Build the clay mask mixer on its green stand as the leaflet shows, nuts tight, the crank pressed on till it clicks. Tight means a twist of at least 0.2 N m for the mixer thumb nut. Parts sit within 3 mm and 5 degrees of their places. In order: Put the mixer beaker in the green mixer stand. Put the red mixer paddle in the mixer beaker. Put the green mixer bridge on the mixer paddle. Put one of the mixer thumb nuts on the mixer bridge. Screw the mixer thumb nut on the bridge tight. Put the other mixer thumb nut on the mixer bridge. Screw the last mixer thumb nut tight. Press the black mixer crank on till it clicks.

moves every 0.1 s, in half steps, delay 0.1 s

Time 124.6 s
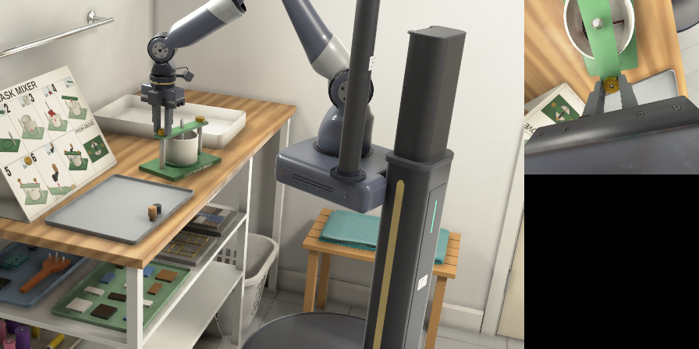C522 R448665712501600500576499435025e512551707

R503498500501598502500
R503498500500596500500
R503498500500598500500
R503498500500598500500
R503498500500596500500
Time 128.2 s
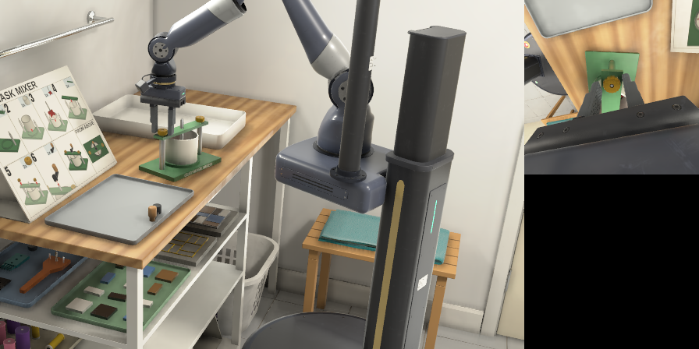C522 R448665712500600500404501528036e512551707

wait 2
R502482496498500501500
R501470487496500501500
R502474454485498503500
R502490420476496507497
R502502398470496509500
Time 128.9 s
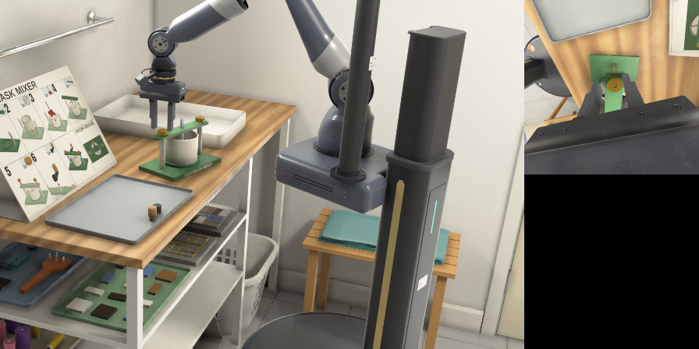C522 R448661705499600492404501527035e515548705

R503510393467496509500
R503514390467498509500
R504516392468502510500
R507516392468506510500
R510516393468510510500
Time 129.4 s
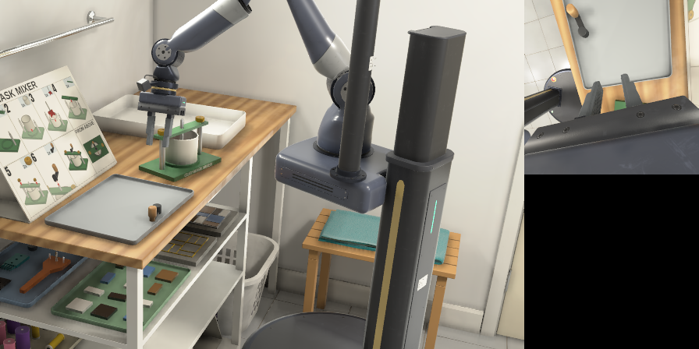C522 R448664676491593464404500526033e513549699

R511518394469514512500
R512524399472518512500
R514536416477522509500
R515548438483522504500
R510546466492516503500
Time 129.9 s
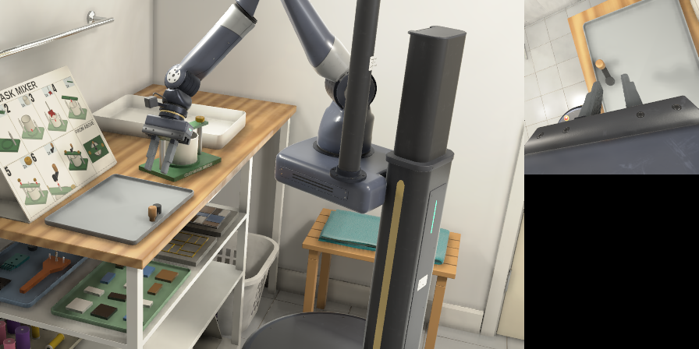C522 R451672650476581447409500541033e510553689

R506538488
R504520499
hold
R501500502
hold
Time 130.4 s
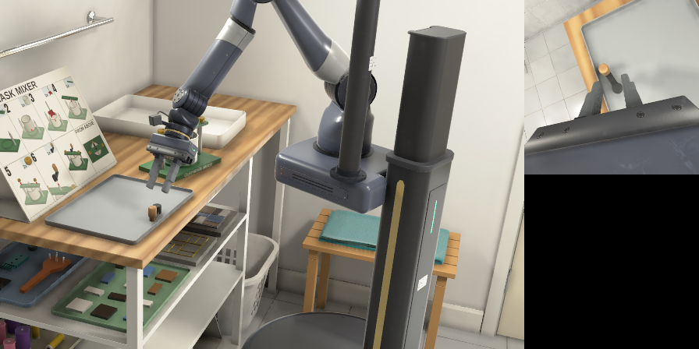C522 R452678647472580447411500546033e507556688

hold
R503498500
R501506502
R500522500
R497534500500502500500
R498538501
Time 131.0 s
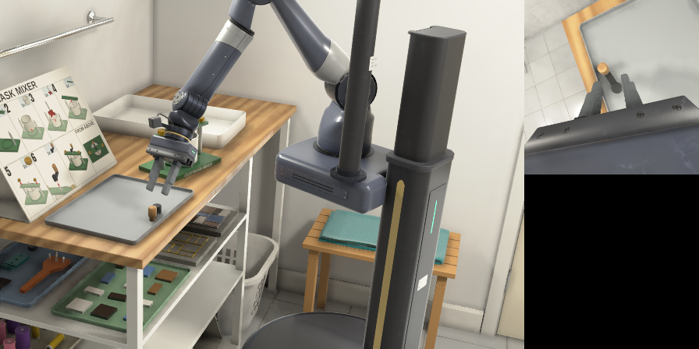C522 R452682647473580447411500546033e504560687

R498534501
R501530502
R503520500
R501508502
hold
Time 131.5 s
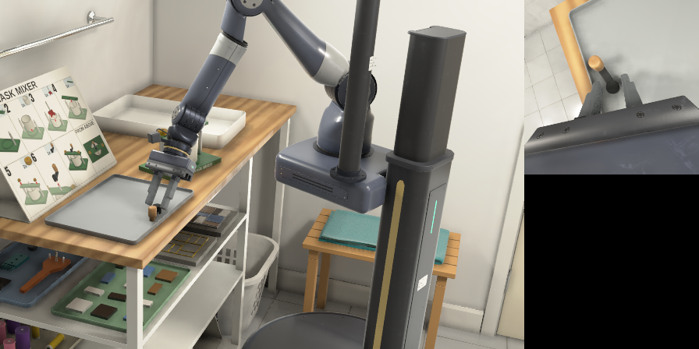C522 R451690647472580447411500546033e500565686

hold
R503498500500500500467
hold
hold
hold
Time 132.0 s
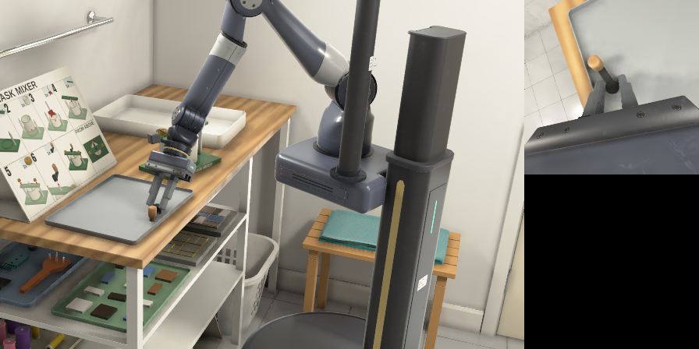C522 R451690647472580447411500546021e500565686

hold
hold
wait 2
R501482502
R500460503498502501500
R491436511498510501500
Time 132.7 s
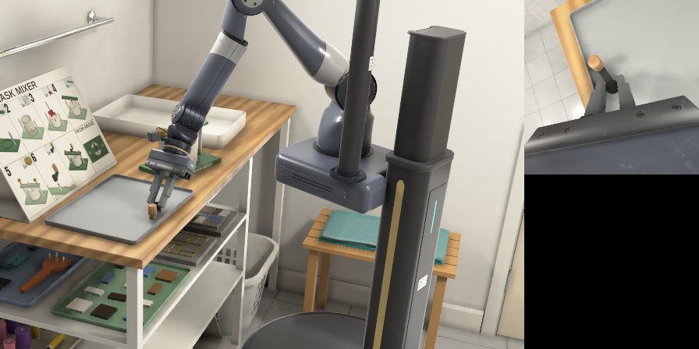C522 R451686647472580447412500547020e502562687

R479424522501520502500
R461424542501536504500
R451434559501548504500
R450446572501556504500
R455456578500558507500
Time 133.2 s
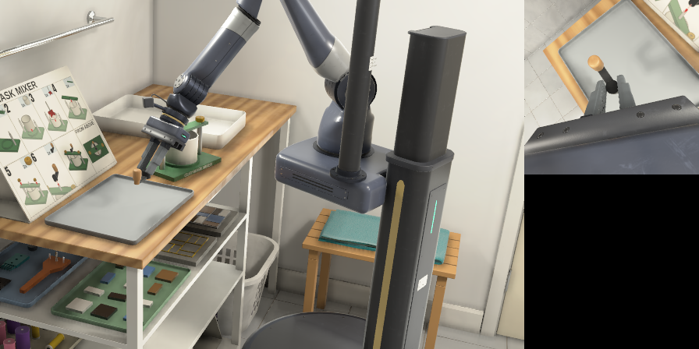C522 R441668660452579461434497575020e513550691

R464466584499558506500
R472470588500558503500
R481470592500558503500
R490472590500558503500
R500474593498558501500
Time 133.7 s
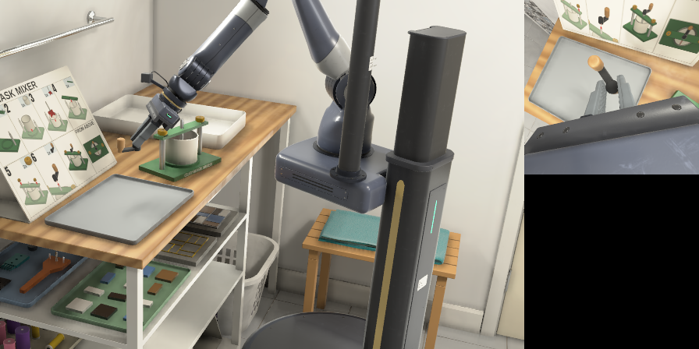C522 R434659684436577491482497598020e520545695

R510476594498558501500
R519476592498558501500
R526480589497558500500
R537482587496558498500
R546482583498558497500
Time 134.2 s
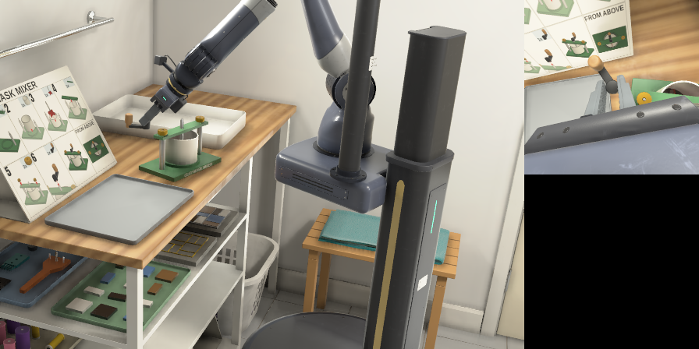C522 R439654708440577523536500593020e526541699

R554484580498558497500
R559488573498558497500
R566492566497556495500
R566498556497550495500
R549506539498536497500
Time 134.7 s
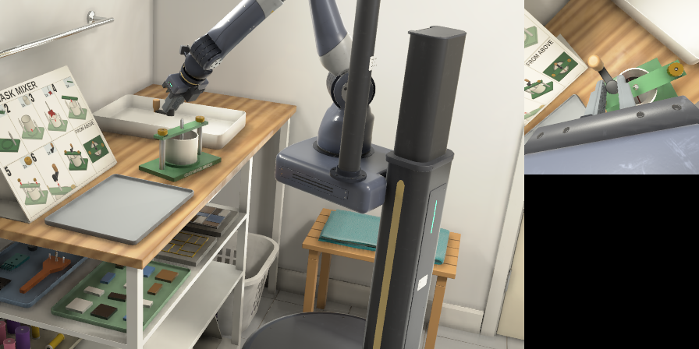C522 R455651727461579547577501564020e531538701

R531514522499522498500
R516512508499510498500
hold
hold
hold
R501502502
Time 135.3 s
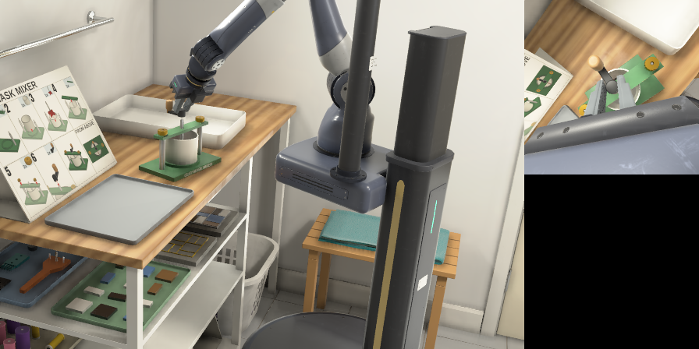C522 R459653729467580550583500555020e530539701

R504506502500502500500
R505508504
R504510502
R504510502
R503510500
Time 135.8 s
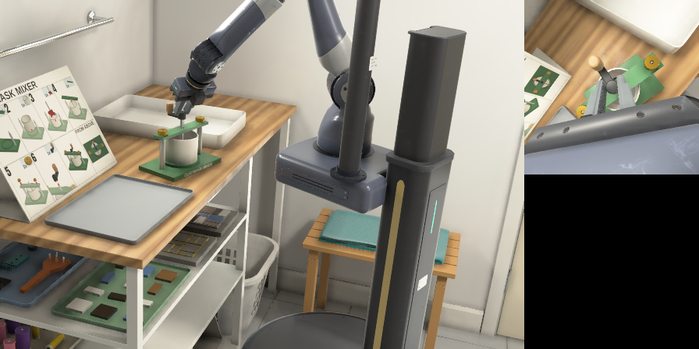C522 R459655730467580550584500555020e528540701

R503510500
R503510500
R501510502
R501510502
R501510502
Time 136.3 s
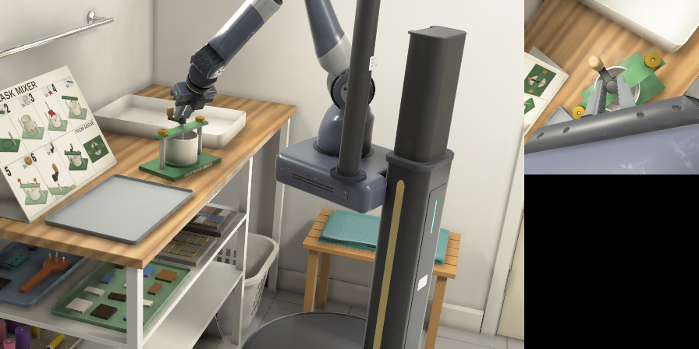C522 R459658730467580550584500555020e526541701

R503510500
R503516500
R503520500
R501498502500500500500
R501496502
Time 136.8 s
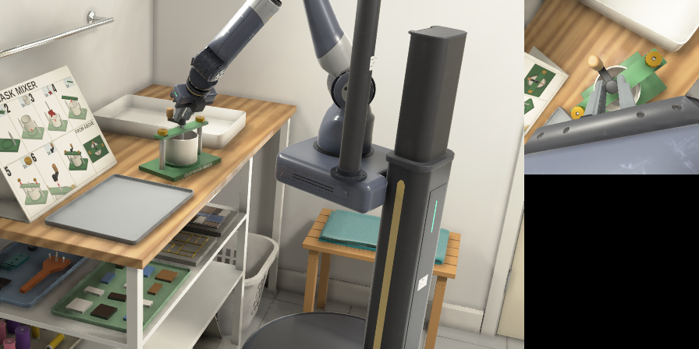C522 R459659730467579551584500555020e525541701

hold
hold
hold
hold
R503498500500500500512
R503498500499500498500
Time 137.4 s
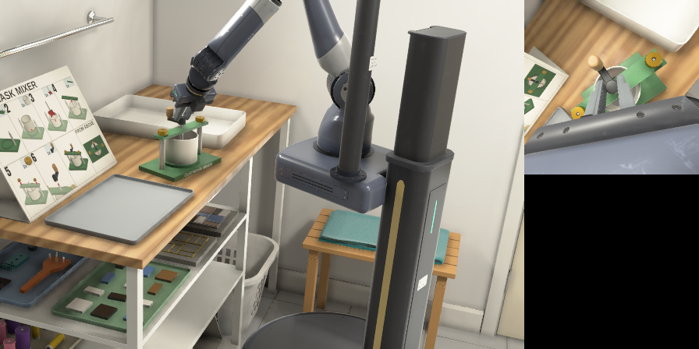C522 R459659730467580551584500555024e525541701

hold
hold
hold
hold
R503486500
R503470500
